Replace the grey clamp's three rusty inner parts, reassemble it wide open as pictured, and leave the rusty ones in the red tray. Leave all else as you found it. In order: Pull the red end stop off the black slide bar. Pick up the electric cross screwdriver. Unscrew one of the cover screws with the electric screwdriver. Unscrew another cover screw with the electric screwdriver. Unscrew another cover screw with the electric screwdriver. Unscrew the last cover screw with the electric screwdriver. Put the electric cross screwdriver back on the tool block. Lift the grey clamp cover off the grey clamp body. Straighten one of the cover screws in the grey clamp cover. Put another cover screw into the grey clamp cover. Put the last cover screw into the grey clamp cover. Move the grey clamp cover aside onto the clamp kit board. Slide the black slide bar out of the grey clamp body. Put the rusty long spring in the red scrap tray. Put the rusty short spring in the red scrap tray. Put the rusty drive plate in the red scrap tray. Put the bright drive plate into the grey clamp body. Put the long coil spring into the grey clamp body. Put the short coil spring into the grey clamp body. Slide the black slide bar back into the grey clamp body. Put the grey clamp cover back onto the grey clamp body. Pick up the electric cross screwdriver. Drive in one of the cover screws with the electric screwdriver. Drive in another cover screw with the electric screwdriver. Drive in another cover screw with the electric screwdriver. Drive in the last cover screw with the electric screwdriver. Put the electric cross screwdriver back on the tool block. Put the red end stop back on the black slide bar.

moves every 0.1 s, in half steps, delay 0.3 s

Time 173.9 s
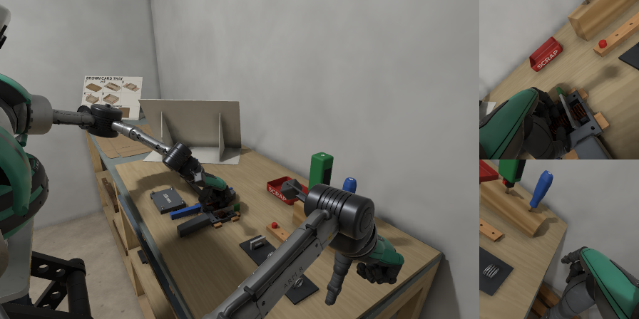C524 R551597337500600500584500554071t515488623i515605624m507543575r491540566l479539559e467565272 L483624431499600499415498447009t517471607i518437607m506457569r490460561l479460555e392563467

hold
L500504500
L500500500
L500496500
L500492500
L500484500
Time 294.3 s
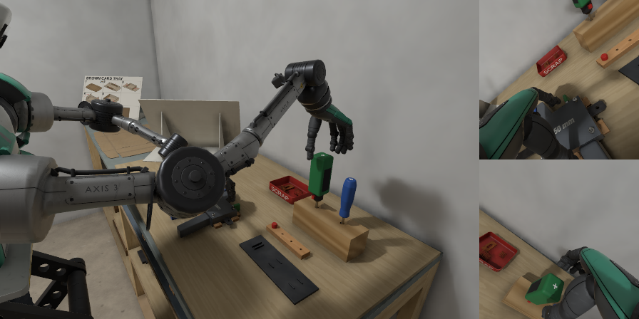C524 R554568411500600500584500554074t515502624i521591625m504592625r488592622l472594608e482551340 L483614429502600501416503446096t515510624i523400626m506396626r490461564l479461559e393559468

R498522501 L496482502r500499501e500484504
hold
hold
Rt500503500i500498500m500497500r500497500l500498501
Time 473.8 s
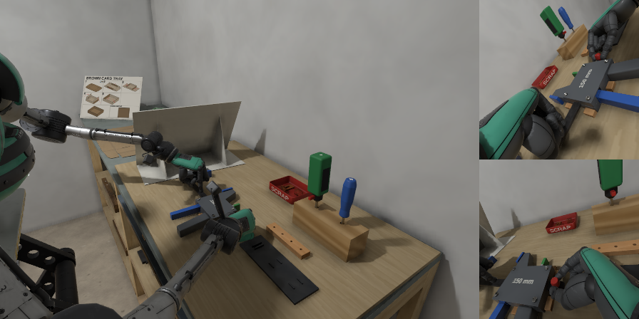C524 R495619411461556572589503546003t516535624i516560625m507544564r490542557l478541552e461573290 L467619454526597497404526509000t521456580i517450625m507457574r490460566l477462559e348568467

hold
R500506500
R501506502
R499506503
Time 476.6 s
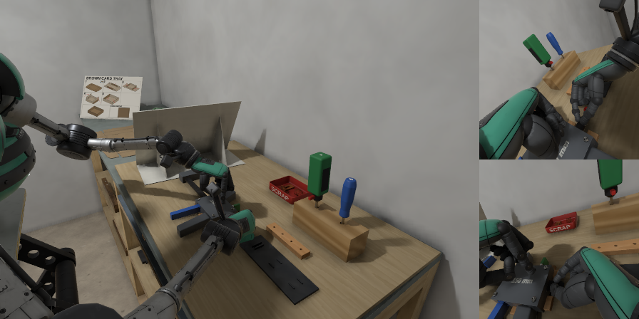C524 R496620411461557573589503546000t517538623i517556624m507545563r489543556l478542551e461574290 L489609419524596489403525508000t521456580i517453624m507457574r490460566l477462559e373577455

hold
hold
hold
hold
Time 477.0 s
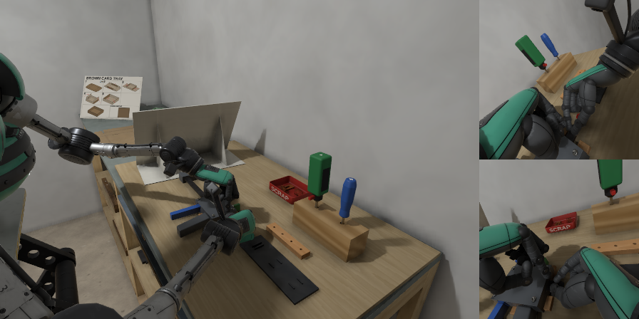C524 R496620411461557573589503546000t517538623i517556624m507545563r489543556l478542551e461574290 L492612415524596489404525507000t521456580i517453624m507457574r490460566l477462559e377579451

hold
hold
L501500502
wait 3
Rt501523489i504477489 L489490514
Rt503532483i506469482 L479482531
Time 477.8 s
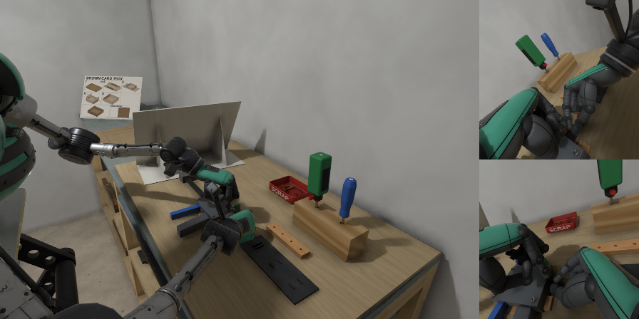C524 R496620411461557573589503546000t517538623i517556624m507545563r489543556l478542551e461574290 L492612415525596489404525507000t521456580i517453624m507457574r490460566l477462559e377579451

Rt503533482i506468481 L472480545
R496500500t503532483 L466486552503500501500
R497484499t501523489i504478488m500500502r500499502l501499501 L457496565504500500500
R497468499t499503498i500496498m500498506r501497504l501498505 L449502577506500499500
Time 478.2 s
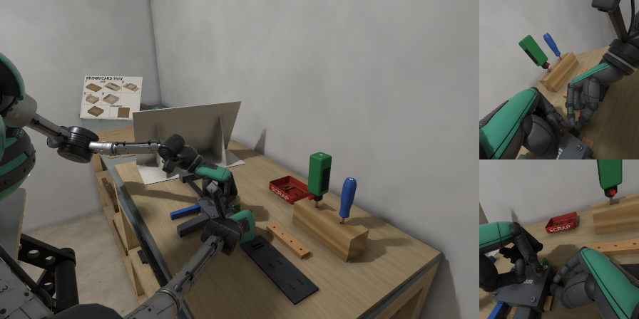C524 R496620411461557573589503546000t517538623i517556624m507545563r489543556l478542551e461574290 L490610418525596489404526507000t521456580i517453624m507457574r490460566l477462559e375578453

R498458496497498497500t498488501i499510501m500497508r500499506l501498507 L444506582506500499500
R499456492490498493500t499486501i499512501m499499508r500499504l500499503 L443504582506500499500
R498470490481498487500t499487502l500500502 L445506579506502499500
R499480492473496484500m500500502r500500502l500500502 L453508576506502499500
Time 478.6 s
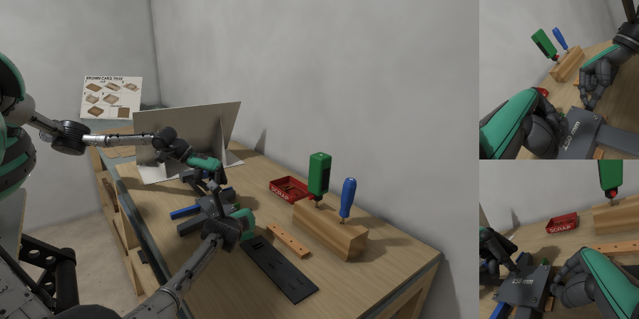C524 R495618412460557572589504546000t516539623i516556624m507545565r490542558l478541553e460574289 L482609432525596492404526508000t521456580i517453624m507457574r490460566l477462559e365574460

R501484493470496481500m500500502r500500502 L467514559
R501484493469496479500r500500502 L477522537503500501500
R500484491469498479500r500500502 L488530516
R498486490468498482500l501499501 L494532507
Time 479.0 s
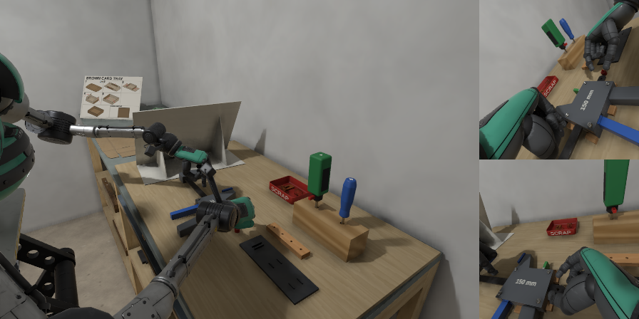C524 R495611409464568564588502547014t515526624i515568625m506543573r490541563l478540558e461572288 L471610449526597496404526510000t521456580i517453624m507457574r490460566l477462559e352568467

R498486490468496482500r500499501e522484521 L498532501
R499486492467496480500r500499501e523484523 L500530500e502502499
R499488492467496480500 L500520500e503500501
R499488492470496481500
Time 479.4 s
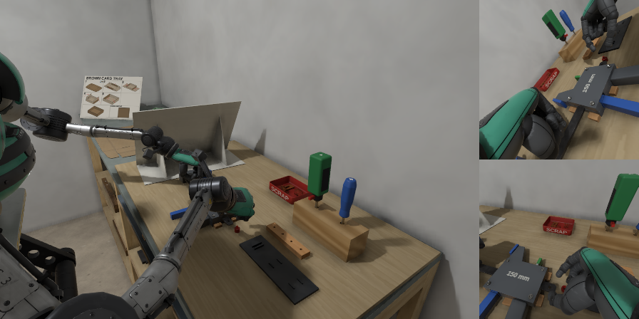C524 R495609407474585545588501548015t515526624i515568625m506543574r490541565l478539559e464570291 L468616454525597497404526510000t521456580i517453624m507457574r490460566l477462559e349567468

R499488492470496481500
R499488492468498482500
R499490494470498483500
R500492496476498485500 Li500497501
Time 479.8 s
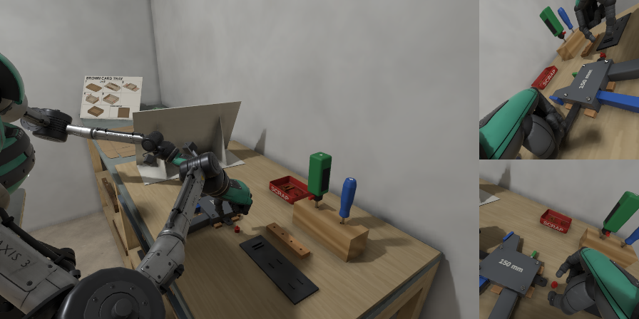C524 R495607404486596523586500550015t515526624i515568625m506543574r490540566l479539560e469567296 L468619454526597497404526510000t521456580i517454624m507457574r490460566l477462559e349567468

R499496498485498491500
hold
Li499496501
hold
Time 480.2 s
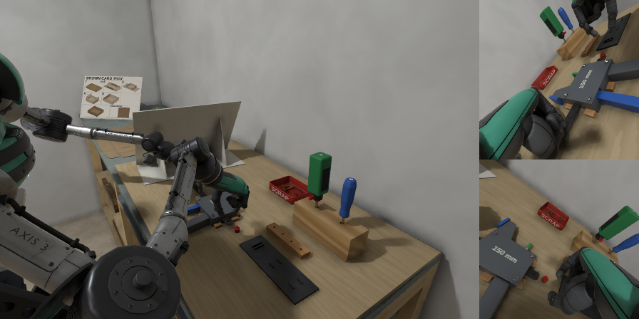C524 R496605402498600503586500552015t515526624i515568625m506543574r490540566l479539560e471566302 L468619454526596497404526510000t521456580i518454624m507457574r490460566l477462559e349567468

R501500502499500498500
R502504505490498493500
R505510511479498487500 Li499495502
R507516516472496482500
R507518516471496478500 Li499494502
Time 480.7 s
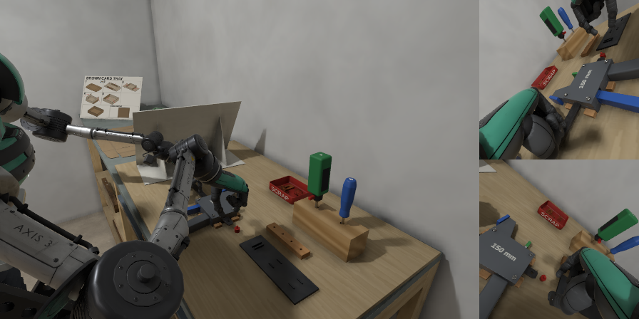C524 R496604401500600500585500552015t515526624i515568625m506543574r490540566l479539560e471566303 L468619454526597497404526510000t521456580i518454624m507457574r490460566l477462559e349567468

R507518516469496479500
R507516516469496479500 Li499496501
R507518516469496479500 Li499496501
R507518516469496479500e497490556
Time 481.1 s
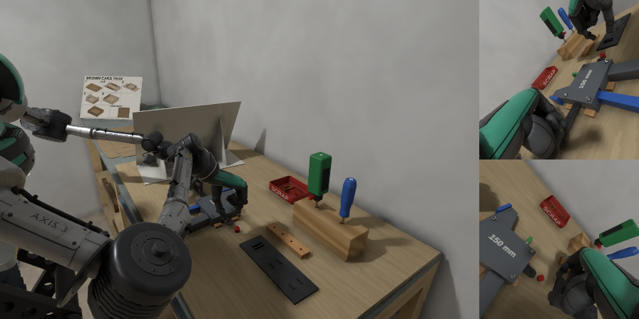C524 R497607403512598483584499554015t515526624i515568625m506543574r490540566l479539560e472566313 L468619454526596497404526510000t521456580i517453624m507457574r490460566l477462559e349567468

R507518515471496478500 Li499494502
R506518513471498478500
R505522511477498484500
R504524509487498490500 Li499497501
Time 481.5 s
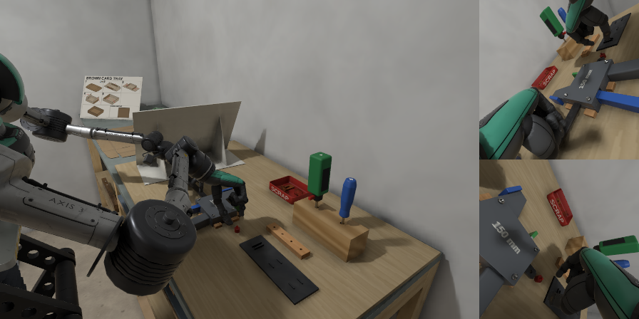C524 R499610405526588461582500557015t515526624i515568625m506543574r490540566l479539560e472565325 L468619454526597497404526510000t521456580i517452624m507457574r490460566l477462559e349567468

R503528503 Li499498501
R503528501 Li500499500
R500518500
hold
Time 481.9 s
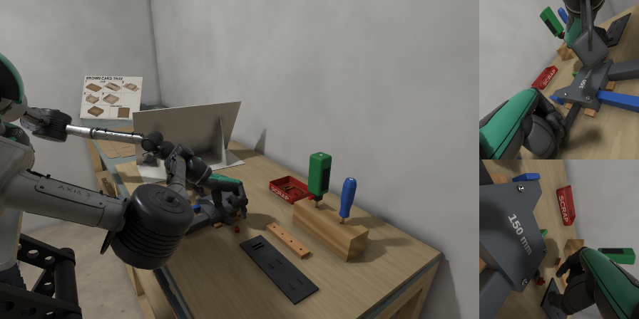C524 R501614407537577448582500558015t515526624i515568625m506543574r490540566l479539560e470564334 L467619454526596497404526510000t521456580i517450625m507457574r490460566l477462559e349567468

Li500499500
R503500501
R503502501 Li499500500
R500512500 Li500501500
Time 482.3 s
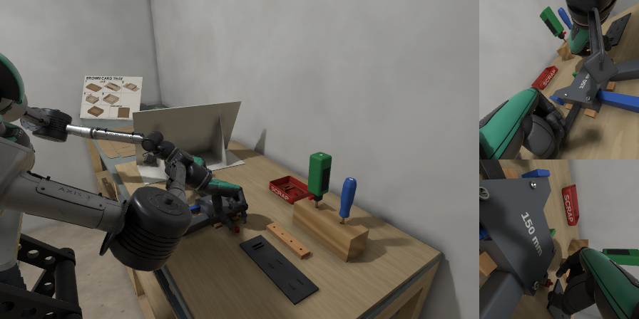C524 R501618407537577448581500558015t515526624i515568625m506543574r490540566l479539560e469566334 L468619454526596497404526510000t521456580i517450625m507457574r490460566l477462559e349567468

R498522501 L498508501
R498522501 Li500501500
R499516503
R500510500
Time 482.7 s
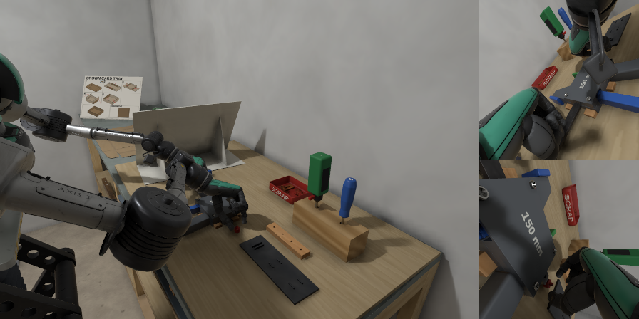C524 R501619407537577448582500558015t515526624i515568625m506543574r490540566l479539560e468566334 L468619454526596497404526510000t521456580i517450625m507457574r490460566l477462559e349567468

Li500502499
Rt501503500i500498500
Rt501505500i500496500
hold
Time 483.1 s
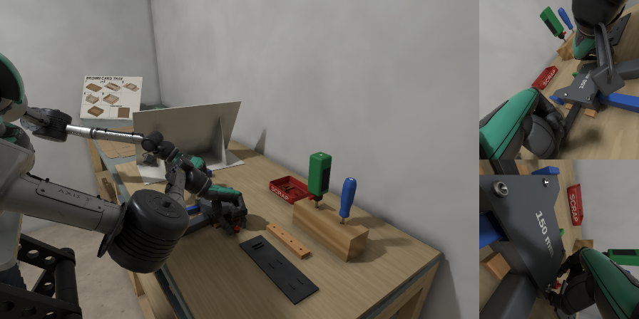C524 R500622407537577448581500558015t514526624i515568625m506543574r490540566l479539560e467567335 L468619454526596497404526510000t521456580i517451625m507457574r490460566l477462559e349567468

Rt501505500i500495500 Li500503499
Rt500504500i500495500
Rt501504500i501495500 Li501504499
Rt501505500i501494500 Li501507498
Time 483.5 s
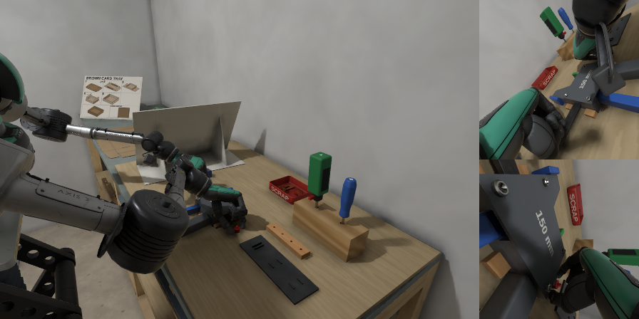C524 R500622407537577448581500558011t514529624i515567625m506543574r490540566l479539560e467567335 L468619454526596497404526510000t521456580i517450625m507457574r490460566l477462559e349567468

Rt501505500i501493500 Li501506498
R500504500t500505500i501492499
Rt501503499i501494498 Li501505498
Rt501507497i502490496m500500498r500500498l500501498
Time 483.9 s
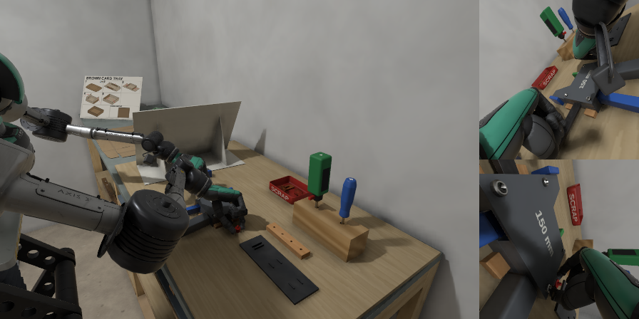C524 R501622407537577448581499558005t515533624i515563626m506543574r490540566l479539560e467567335 L468619454526596497404526510000t521456580i517451625m507457574r490460566l477462559e349567468

Rt501511496i502486495m500500497r500500497l501500497
Rt502512496i502487496m500500497r500500497l501500497
Rm500500497r500500497l501500497 Li501506498
Rm500500497r500500497
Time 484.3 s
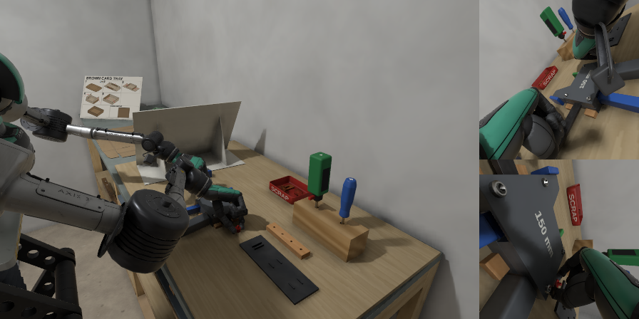C524 R501622407538577448581499558003t515534625i515561626m506543574r490540566l479539559e467567335 L468619454526596497404526510000t521456580i517453624m507457574r490460566l477462559e349567468

Rm500500497r500500497l500500498
Rm500500497r500500497l500500498 Li501504498
hold
Rm500500497r500501497l500501498
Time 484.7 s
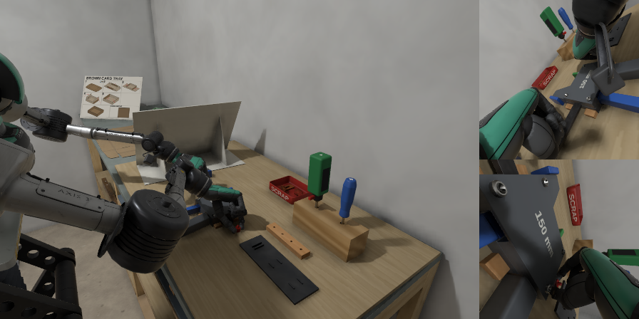C524 R501622407538577448581499558002t515535624i515561626m506544570r490540562l479539556e467567335 L468619454526596497404526510000t521456580i518454624m507457574r490460566l477462559e349567468

hold
Rm500500497l500501498
R499502498
R500494500m500501498r500501499l500501499 Li500501499
R500484500 Li499501499
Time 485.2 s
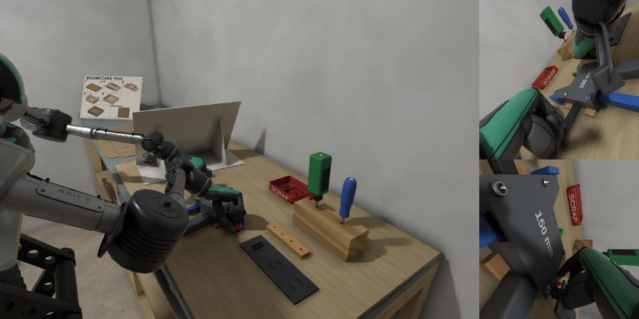C524 R501622407538577448581499558002t515535624i515561626m506544566r490541557l479540552e467567335 L468619454526597497404526510000t521457581i518456623m507457574r490460566l477462559e349567468

R501472502t501509497i502489496m500501499r500502499l500501499 Li499500500
R501466502t500505499i501493498l500501500
R499464503503500503500i501494499m500500501r499501501l501500501e513484494 Li499499500
R498468501510500507500i501495499m500499502r499500502l501499502 Li499499500
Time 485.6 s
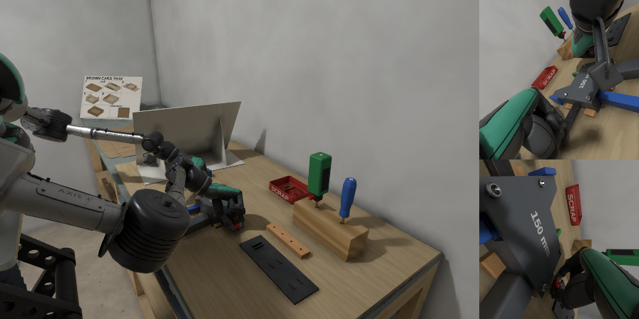C524 R501620407537577448581500558003t515535624i515561626m506545564r490541556l478541551e468567335 L468619454526597497404526510000t521457581i518456623m507457574r490460566l477462559e349567468

R497480499519500513500t501506498m500499503r500499502
R499490498528500518500r500499502l500499502 Li498495501
R503494497533500520500
R503494497534500522500 Li498494502
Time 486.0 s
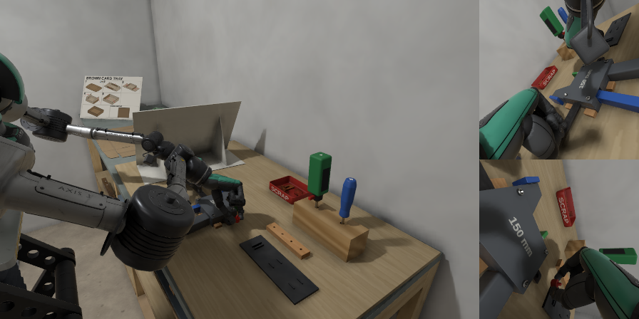C524 R500613408535581452581499558004t515534624i516561626m507544565r490542558l479541552e470564333 L468619454526597497404526510000t521457581i518455623m507457574r490460566l477462559e349567468

R501496497534500522500 Li499497501
R501498497533502520500 Li499497501
R501498497533502520500i500493498e502502446 Li498496501
R503498497534500522500i500494498
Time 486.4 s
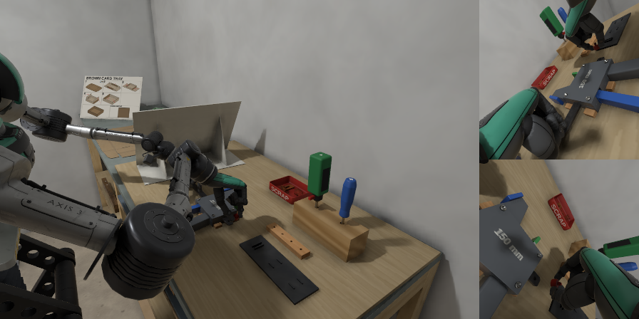C524 R500613408522594473581498558003t515534624i516561626m507544566r490541559l478540554e471566323 L467619454526597497404526510000t521457580i518454624m507457574r490460566l477462559e349567468

R503500497534500522500
R501500497532500523500t501507498i501494498 Li499498501
R501500497533500520500t501506499
R501500497533500520500
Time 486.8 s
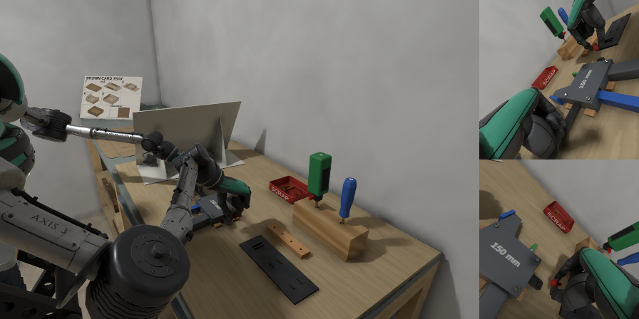C524 R499612408507600497582495557003t515534624i515561626m507544566r490541559l478540554e472567312 L467619454526597497404526510000t521456580i517454624m507457574r490460566l477462559e349567468

R501502497534500522500 Li498495501
R501502497534500522500
R501504497533500520500t501507498 Li498494501
R501504497533500520500t501506498i501495499
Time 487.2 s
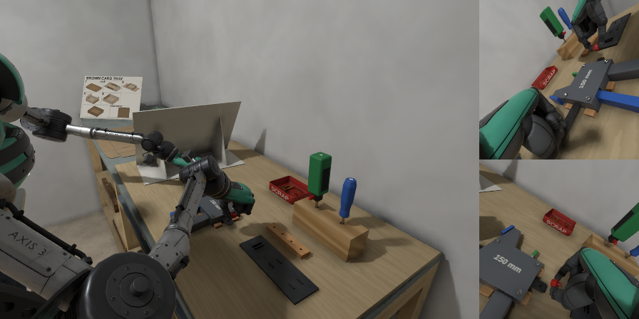C524 R498612408493597521583494555003t515534625i516560626m507544566r490541559l478540554e469568301 L467619454526597497404526510000t521456580i517454624m507457574r490460566l477462559e349567468

R501504497534500522500 Li497490503
R501504497534500522500t501507498i501493498e491496469 Li498496502
R501506497534500522500t501505499i501494498 Li499498501
R500506500533500520500
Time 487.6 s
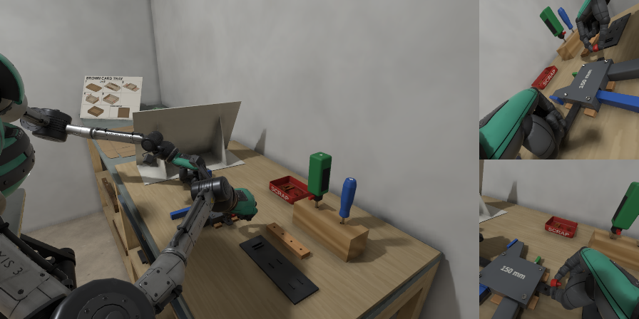C524 R498612409479587544584493554003t515534624i516561626m507544566r490541559l478540554e466569293 L467619454526597497404526510000t521456580i517452623m507457574r490460566l477462559e349567468

R498510501528500518500t501506498i501494498 Li500502499
R495510504522500514500 Li500502499
R496514506512500508500i500495499 Li500503499
R493518510505500502500 Li500504498
